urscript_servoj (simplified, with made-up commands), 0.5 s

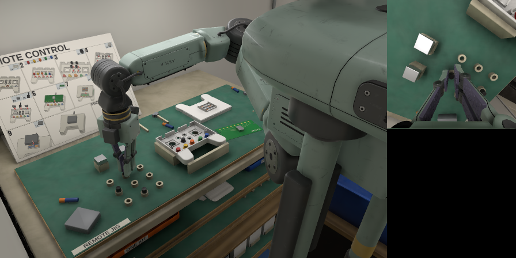R joints 25 110 -84 120 -70 85 147, 548 252 44, 1 0 -100, -78 -62 -1, 11. Torso joints 582. Base. Camera -83 432 551, 72 -44 -53, -53 -85 -1
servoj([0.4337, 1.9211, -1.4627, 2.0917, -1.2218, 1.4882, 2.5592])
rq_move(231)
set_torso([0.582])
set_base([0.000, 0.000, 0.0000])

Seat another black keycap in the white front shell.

servoj([0.5005, 1.9366, -1.3934, 2.1007, -1.1746, 1.5309, 2.5656])
rq_move(238)
